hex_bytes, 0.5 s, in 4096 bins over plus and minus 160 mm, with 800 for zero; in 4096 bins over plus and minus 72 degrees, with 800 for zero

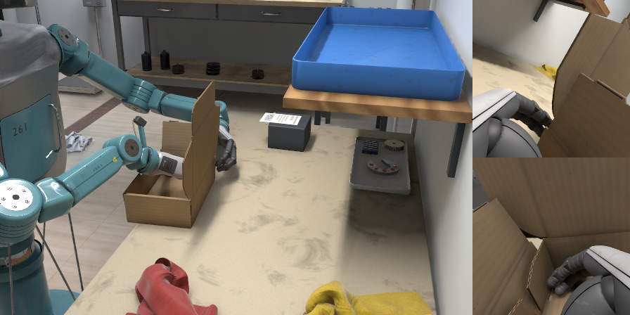R -140 590 1154, 7 58 81, 95 20 -23, 71, tips 14 3 124, 21 90 125, 5 89 125. L -80 567 1170, -54 29 -79, -83 0 56, 71, tips 14 -4 124, 21 -90 126, 4 -90 125. Base. Camera 621, 0 43 90, 100 1 0

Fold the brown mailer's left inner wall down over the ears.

8098067FF8008008003EA81380D7FD7F97F47F67ED81680B9297D683F89597750D65D81B7F5810800800800800800800800800800
